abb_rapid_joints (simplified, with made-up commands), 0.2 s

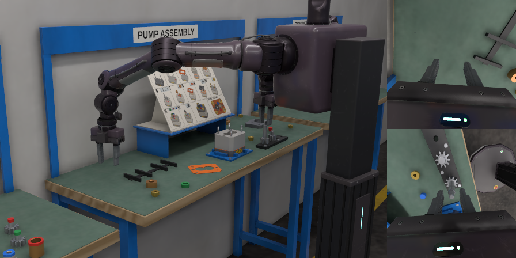R joints 107 41 -119 118 -68 3 76, 406 -162 964, 0 0 -100, -100 4 0, 33. L joints 95 57 -126 57 -64 19 -148, 515 537 905, 0 0 -100, -88 -48 0, 52. Torso joints 793. Base. Camera -902 1316 1444, 75 -62 -26, -64 -77 1
T_ROB_R: MoveAbsJ [106.8,41.4,-119.1,118.0,-68.5,2.6,76.0], v10, fine, tool0;
T_ROB_R: g_MoveTo 32.7;
T_ROB_L: MoveAbsJ [95.2,56.8,-125.7,56.8,-64.3,18.8,-147.9], v10, fine, tool0;
T_ROB_L: g_MoveTo 51.7;
Set_torso [792.7];
Set_base [0.0,0.0,0.0];

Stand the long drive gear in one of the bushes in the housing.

T_ROB_R: MoveAbsJ [104.1,40.8,-120.1,116.7,-66.6,0.0,75.2], v150, fine, tool0;
T_ROB_L: MoveAbsJ [95.2,56.9,-125.7,56.9,-64.2,18.7,-147.9], v10, fine, tool0;
Set_base [0.0,-0.1,0.0];
